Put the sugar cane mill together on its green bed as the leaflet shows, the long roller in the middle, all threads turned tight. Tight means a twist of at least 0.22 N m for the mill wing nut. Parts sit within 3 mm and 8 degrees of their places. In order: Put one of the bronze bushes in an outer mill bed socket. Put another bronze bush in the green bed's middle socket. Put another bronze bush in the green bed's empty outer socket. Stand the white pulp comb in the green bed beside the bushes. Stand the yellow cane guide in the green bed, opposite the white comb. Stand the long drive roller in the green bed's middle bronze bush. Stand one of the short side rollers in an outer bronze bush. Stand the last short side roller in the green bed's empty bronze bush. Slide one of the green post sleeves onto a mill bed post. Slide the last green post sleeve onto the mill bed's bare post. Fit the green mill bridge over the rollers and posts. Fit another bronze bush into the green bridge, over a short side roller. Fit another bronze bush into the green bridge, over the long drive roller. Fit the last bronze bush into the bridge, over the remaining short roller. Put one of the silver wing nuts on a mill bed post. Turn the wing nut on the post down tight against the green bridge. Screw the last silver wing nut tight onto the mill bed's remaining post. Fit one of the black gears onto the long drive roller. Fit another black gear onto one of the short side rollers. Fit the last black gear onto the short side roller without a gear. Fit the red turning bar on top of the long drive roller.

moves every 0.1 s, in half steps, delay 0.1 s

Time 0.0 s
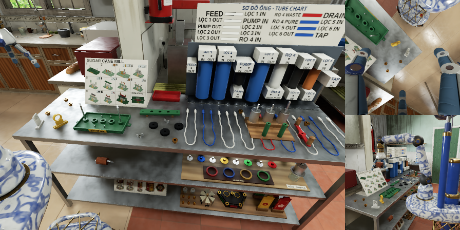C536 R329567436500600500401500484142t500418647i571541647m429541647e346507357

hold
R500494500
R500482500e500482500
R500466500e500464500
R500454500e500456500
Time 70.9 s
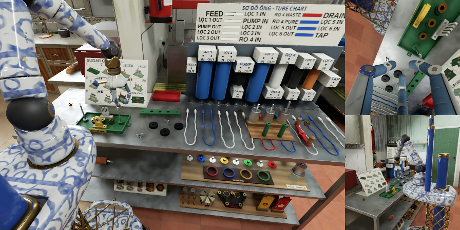C536 R436614439501600494512506599033t500476646i521512646m479512647e392499399

B503441501
B503439500
B503438500
B503437501
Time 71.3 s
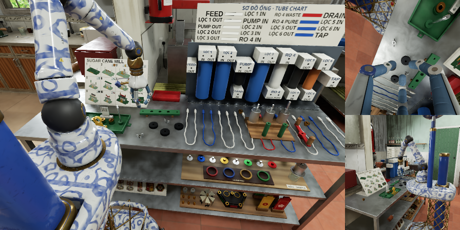C536 R462614437501600494512506599033t500476646i521512646m479512647e418499398

B504437501
B504437500
B503437500
B503438500
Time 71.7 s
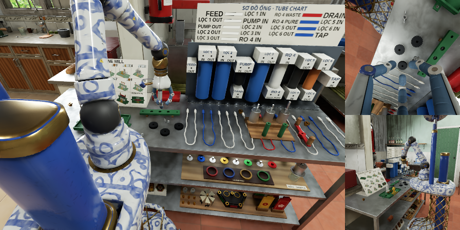C536 R489614436501600494512506599033t500476646i521512646m479512647e445499397

B503440501
B503443501
B503446500
B503448500
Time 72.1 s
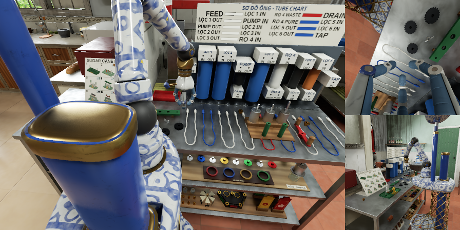C536 R516614435500600494511506599033t500476646i521512646m479512647e471499395

B503451500
B502455500
B502459500
B502463501
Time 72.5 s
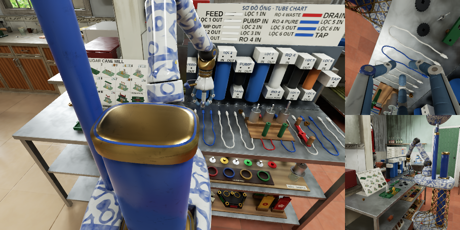C536 R537614434500600494511506599033t500476646i521512646m479512647e493499395

B502469501
B501473500
B501478500
B501484500
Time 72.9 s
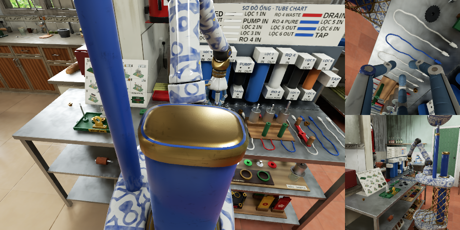C536 R551614433500600494511506599033t500476646i521512646m479512647e507499394

B501489500
B500494500
hold
hold
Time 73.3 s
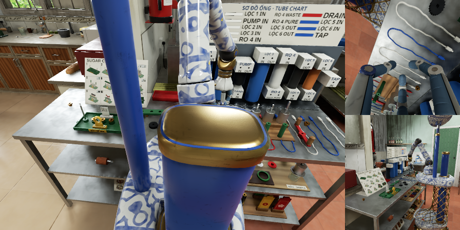C536 R556614433500600494511506599033t500476646i521512646m479512647e512499394

hold
hold
hold
hold
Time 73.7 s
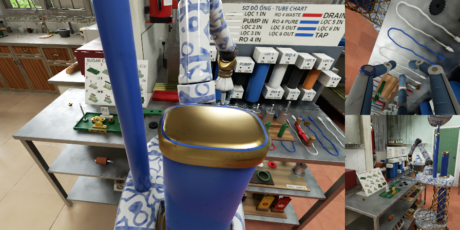C536 R556614433501600494511506599033t500476646i521512646m479512647e512499394

R500496500t500502499i498499499m503498499
R503492500t500506498i492495497m509495497
R511480500t500501500i498499499m503499499
R525470503500502500500t500506498i492496497m508496497
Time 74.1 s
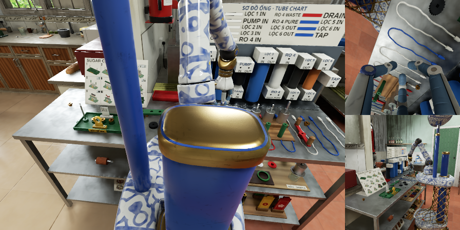C536 R557613433501600494511506599024t500479645i517510645m484509645e512498393

R552468507t500498502i503502502m496502502
R581472512501502499500t500498501
R606482515503504500500m494503502
R619490516504506499500
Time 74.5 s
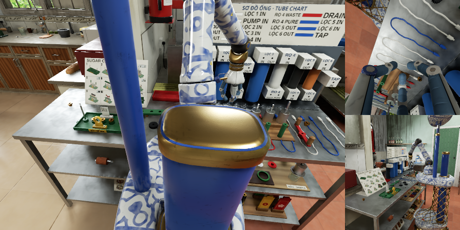C536 R570607435501600494513505599027t500478646i518511646m482510646e517499394

R625496516503506497500e560540553
R626500515503506497500e565546551
R626502518506508497500e575550543
R627502516506508497500e582552534
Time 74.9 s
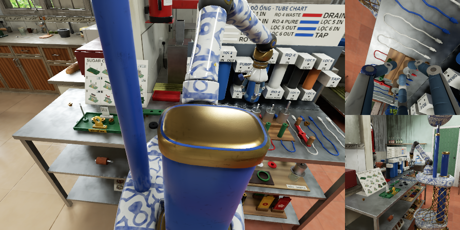C536 R598606439501600496518504598030t500477646i519511646m480511646e530507406

R627500516506506497500e586558526
R626500518506506497500
R626502518506506497500
R620504518506506497500
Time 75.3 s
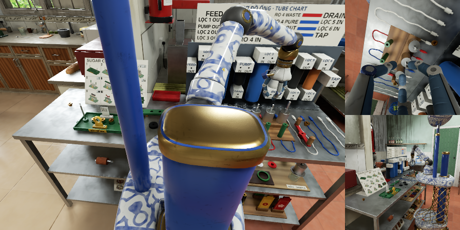C536 R625606443501600499523501597030t500477646i519511646m480511646e550521412

R609506518
R592510515503502497500
R564520510503502497500
R535526507504502499500
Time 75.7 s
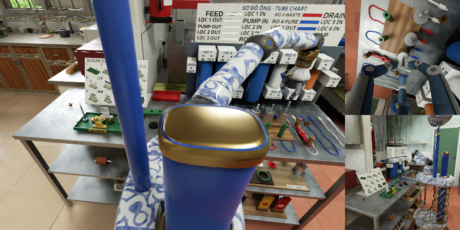C536 R647607446502600500526500597030t500477646i519511646m480512647e572540410

R514518506
R506510503
hold
hold
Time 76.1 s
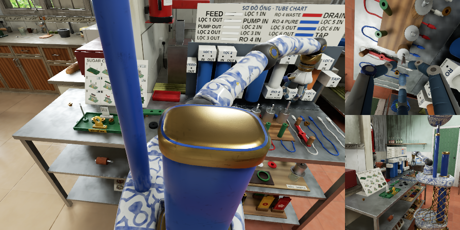C536 R651611447502600501526498596030t500477646i519511646m480512647e578547408

hold
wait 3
R499506501
R499516501
R500538503501500499500
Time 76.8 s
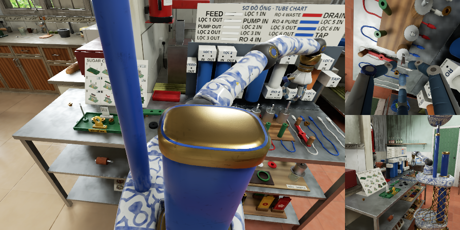C536 R650612447502600502526498596030t500477646i519511646m480512647e577547408

R500558503
R499566501
R499562501
R500542500
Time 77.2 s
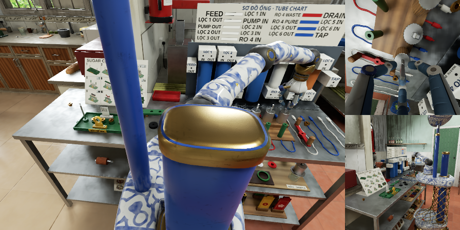C536 R650624448503600502526497596030t500477646i519511646m480511646e577550410

R500522500
R500508500
hold
R500500500
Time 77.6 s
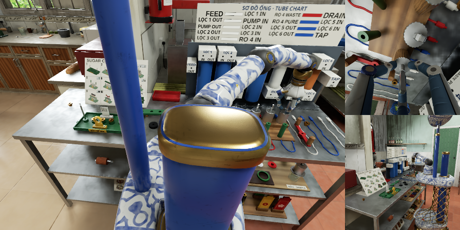C536 R650629448503600502526497596030t500477646i519511646m480511646e577552411

Rt500502500i498499500m502499500
Rt500504500i496498500m504498500
Rt500504500
Rt500504500i496497500m504498500
Rt500504500i496497500m504497500
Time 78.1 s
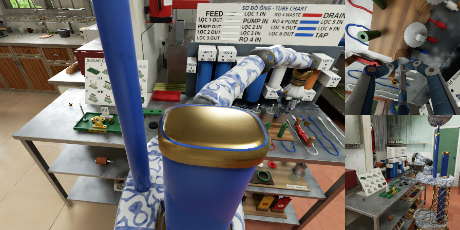C536 R650629448503600502526497596022t500481646i516509647m483510647e577552411

Rt500504500i496497500m504497500
Rt500504500i495498500m504497500
Rt500504500i495498500m505498500
Rt500504500i495498500m505498500
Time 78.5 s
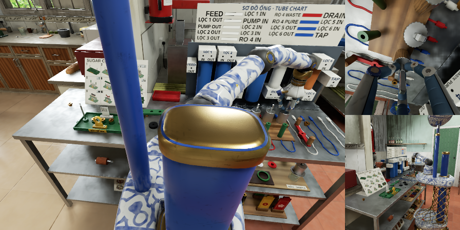C536 R650629448503600502526497596012t500486646i511507647m488507647e577552411

Rt500499500i499499500m505497500
Rt500507496i490494494m509494494
Rt500515491i481489486m519489486
Rt500516492i480489486m519489486
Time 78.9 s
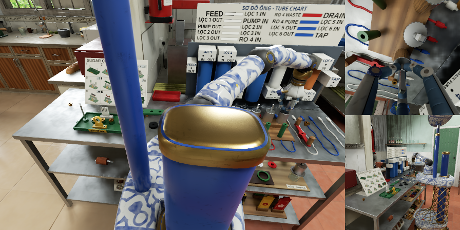C536 R650629448503600502526497596008t500487646i510505647m490505647e577552411

R500494500t500514493i482490488m518490488
R500488500m517490488
R500476500t500514492i481489487m519489487
R499464499t500517490i478488484m521488484
R499464499t500519489i476486482m523487482
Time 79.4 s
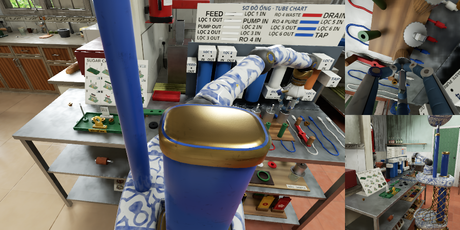C536 R650628448503600502526497596007t500488646i509505646m491505646e577552410

R499470499i475486481m524486481
hold
hold
R500492500
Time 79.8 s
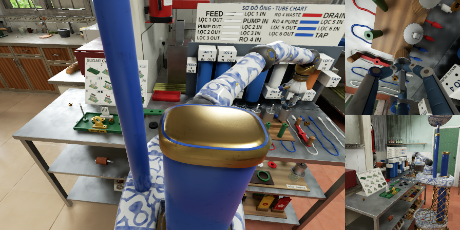C536 R650623448503600502526497596006t500488646i509505646m491505646e577549410

hold
hold
hold
hold
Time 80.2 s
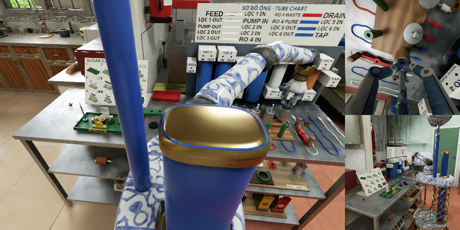C536 R651623448503600502526497596006t500488646i509505646m491505646e577550410

R499492499
R497492497
hold
hold
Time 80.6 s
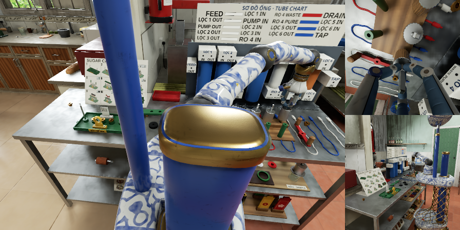C536 R650623448503600502526497596006t500488646i509505646m491505646e577549410

hold
R500488500
R499482499
R499466499
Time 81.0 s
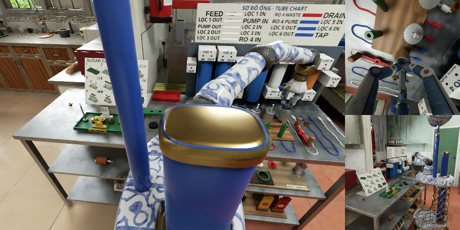C536 R650623448503600502526497596006t500488646i509505646m491505646e577549410

R499446499
R499418499
R493400499e497476492
R470390499500498500500
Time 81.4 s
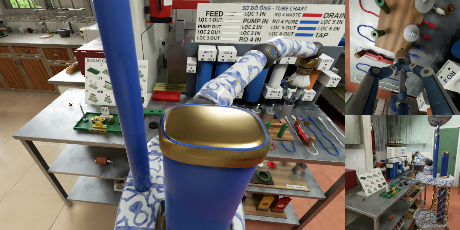C536 R650613448503600502526497596006t500488646i509505646m491505646e577546408

R442394502500492500500
R411410502500488500500
R387434501499486501500
R373458501499484501500
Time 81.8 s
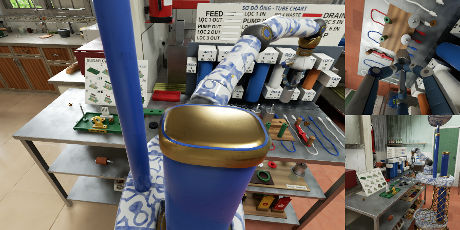C536 R639592448503600503521496598006t500488646i509505646m491505646e564529409

R367472501499482501500t500519488i477485481m524485480
R366482502497480503500e395430478
R366490502497480503500
R366494502499480501500
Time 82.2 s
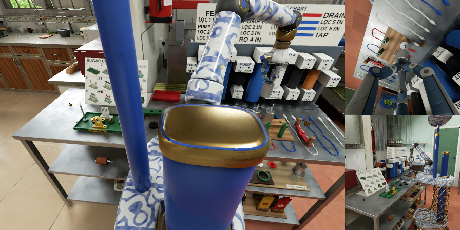C536 R611587448503600503508496600006t500488646i509505646m490505646e540510406

R366492502499478501500
R367492501499476501500
R368494502497476500500
R367494503497474503500
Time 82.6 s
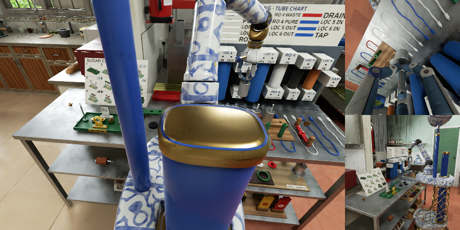C536 R583586449502600504492496600006t500488646i509505646m490505646e524499394

R368494502497474503500
R370494501499474501500
R368494502499474501500
R370494503499474501500
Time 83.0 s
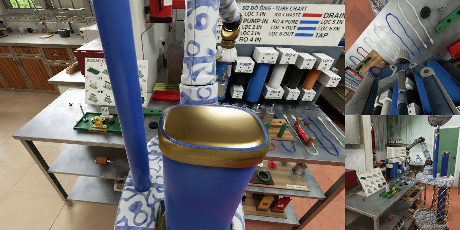C536 R554586449502600503473497596006t500488646i509505646m490505646e516493381

R370494503499474501500
R371494502500474503500
R371494502500474503500e477498486
R370492503500472503500
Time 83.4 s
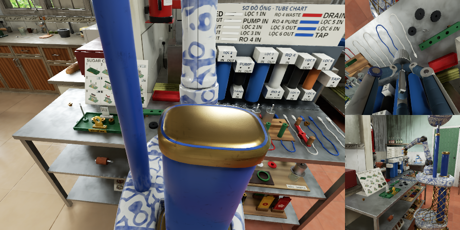C536 R526586449501600503455498589006t500488646i509505646m490505646e513491374

R370494503501472501500
R371494502501474501500
R371494502499474501500
R371494502499474501500
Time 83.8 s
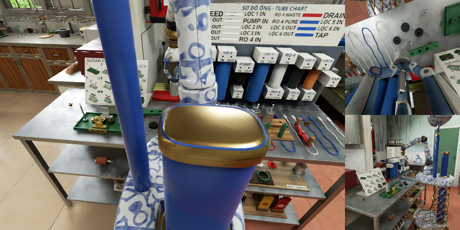C536 R498586450500600503438498578006t500488646i509505646m490505646e507491373

R370494501500474503500
R371494502501474501500
R371498502501476501500
R371502502501476501500e439528522
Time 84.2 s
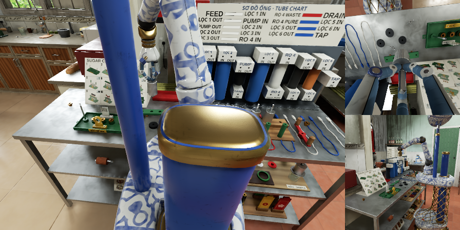C536 R469586450500600503423498564006t500488646i509505646m490505646e498494378

R371506502501476501500e435534523
R370510501500478503500e434538527
R371516502500478503500
R374524502503480503500
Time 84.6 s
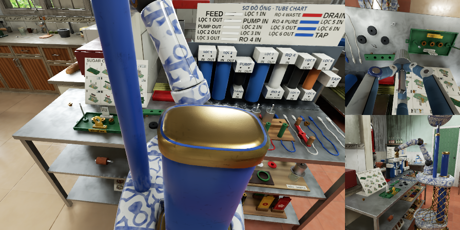C536 R441589450499600502413498550006t500488646i509505646m490505646e483502383

R377532502503480503500
R385542502501482501500
R398552503501484501500
R424554503503488503500
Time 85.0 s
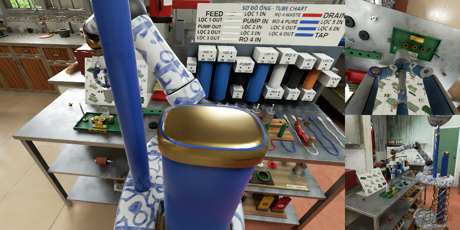C536 R414597450499600502407498537006t500488646i509505646m490505646e468515390

R446552503501490504500
R467542502500494503500
R480536503501496501500
R487534501501496501500
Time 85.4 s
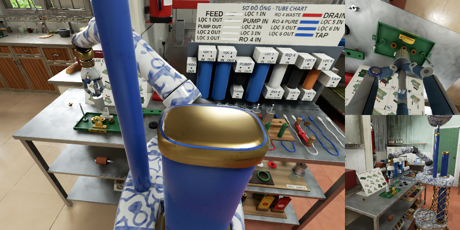C536 R401609450498600502404498530006t500488646i509505646m490505646e459528394

R492532500501496501500
R497530500501496501500
R500524500
R503514500
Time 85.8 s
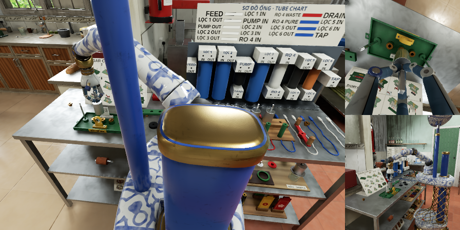C536 R398618450498600503404497527006t500488646i509505646m490505646e457532396

R501504499
hold
hold
hold
